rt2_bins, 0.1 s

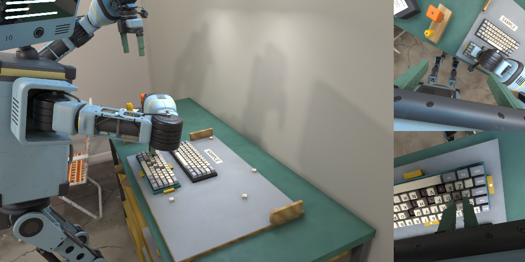R 380 -190 929, -15 4 -99, 31 95 -1, 14. L 426 -70 1316, 0 0 -100, 0 -100 0, 110. Base. Camera -163 -1144 1516, 58 70 -43, 75 -66 -5

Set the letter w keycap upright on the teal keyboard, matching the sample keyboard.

0 128 128 126 128 128 127 234 128 128 128 128 128 128 0 128 128 128
